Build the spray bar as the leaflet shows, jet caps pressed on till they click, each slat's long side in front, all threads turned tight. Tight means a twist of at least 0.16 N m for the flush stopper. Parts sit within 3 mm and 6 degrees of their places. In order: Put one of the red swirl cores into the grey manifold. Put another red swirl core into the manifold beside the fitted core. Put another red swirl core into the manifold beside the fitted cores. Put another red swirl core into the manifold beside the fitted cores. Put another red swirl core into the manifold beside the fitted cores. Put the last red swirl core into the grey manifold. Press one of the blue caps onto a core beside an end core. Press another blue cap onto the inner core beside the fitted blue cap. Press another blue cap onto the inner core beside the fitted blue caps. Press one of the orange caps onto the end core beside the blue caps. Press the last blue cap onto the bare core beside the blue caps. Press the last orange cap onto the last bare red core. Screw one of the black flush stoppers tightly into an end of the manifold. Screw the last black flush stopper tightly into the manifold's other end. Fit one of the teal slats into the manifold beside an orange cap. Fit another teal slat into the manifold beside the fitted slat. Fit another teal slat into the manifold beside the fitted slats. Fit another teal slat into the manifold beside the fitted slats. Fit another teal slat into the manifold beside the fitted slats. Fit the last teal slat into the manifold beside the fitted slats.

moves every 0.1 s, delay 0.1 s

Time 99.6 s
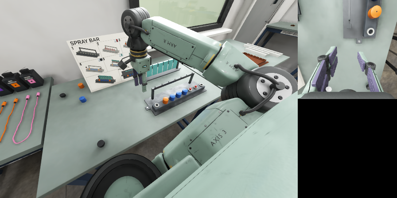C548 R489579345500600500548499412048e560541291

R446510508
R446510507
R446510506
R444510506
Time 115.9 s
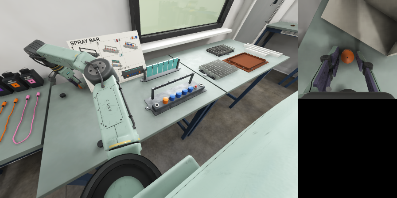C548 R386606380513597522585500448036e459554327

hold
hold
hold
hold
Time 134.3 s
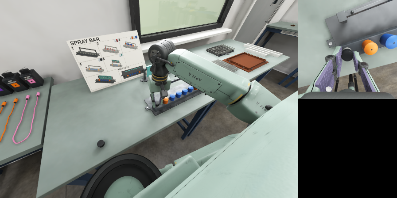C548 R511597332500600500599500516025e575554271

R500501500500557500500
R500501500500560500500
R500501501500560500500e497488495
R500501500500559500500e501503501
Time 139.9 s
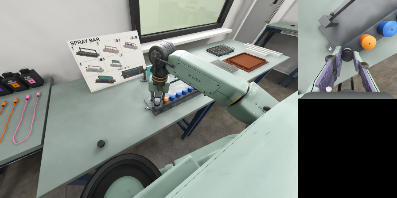C548 R511597332500600500599500487026e575556271

R499500500500525500500
R499500500500546500500
R499500500500558500500e494471488
R499500500500562500500e493473489
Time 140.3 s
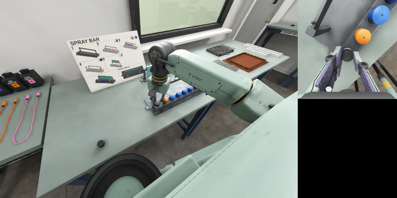C548 R511598332500600500585500447026e574552270

R500500500500562500500e496485493
R500500500500562500500e499498499
R499500500500562500500e499496499
R499500500500561500500e499499501
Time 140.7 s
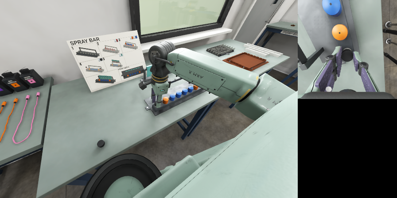C548 R511597332500600500514500401026e573545267

R499500500500562500500e500501501
R499500500500561500500e500500500
R500500500500561500500e500501501
R500500500500562500500e500500501
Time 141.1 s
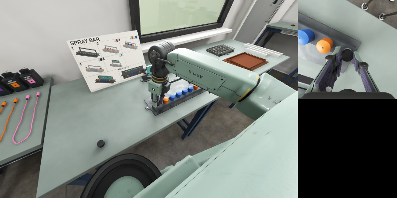C548 R511598333500600500425500434026e573544267

R500500500500561500500e500500501
R500500500500562500500e500500500
R500500500500561500500e499500501
R499500500500562500500e500502502
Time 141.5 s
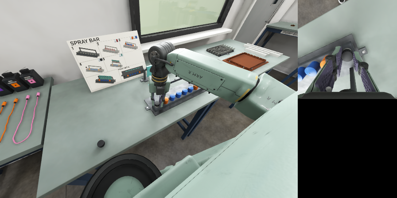C548 R511598333500600500401500515026e573544267

R500500500500562500500e500500501
R500500500500561500500e499497499
R500500500500562500500e500499499
R500500500500562500500e500501500
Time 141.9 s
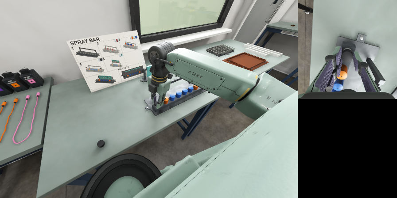C548 R511598333500600500449500586026e573544267

R500500500500561500500e500501501
R500500500500558500500e500499499
R500500500500537500500
hold
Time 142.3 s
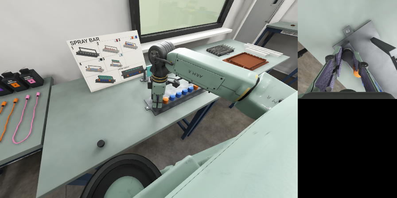C548 R511598333500600500518500598026e573544267

R499500500501503500500
Re501503501
hold
hold
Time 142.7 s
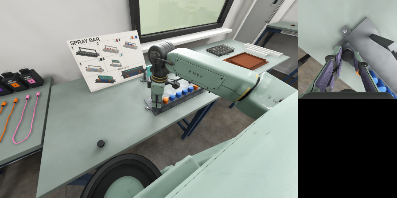C548 R511598333500600500523500597026e572544267

R500500500500499500511
hold
hold
hold
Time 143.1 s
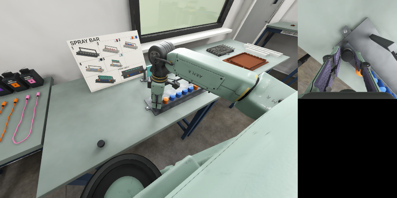C548 R511598333500600499523500597036e573544267

R500500500501496500500
R500500500500476500500
R500500500500454500500
R499500501500441500500
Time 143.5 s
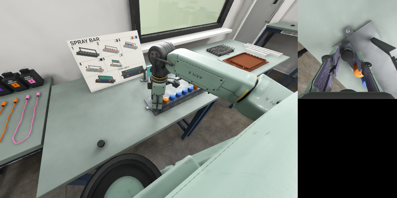C548 R511598333500600500500500600037e573546267

R499500500500440500500e503518509
R500500500500439500500e502511505
R500500500500438500500e500500500
R500500500500438500500e500502501
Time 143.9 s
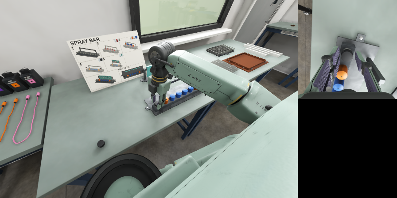C548 R511598333500600500417500556037e575554271

R500500500500439500500e499497499
R500500500500438500500e500499499
R500500499500438500500e500500500
R500500499500439500500e500499499
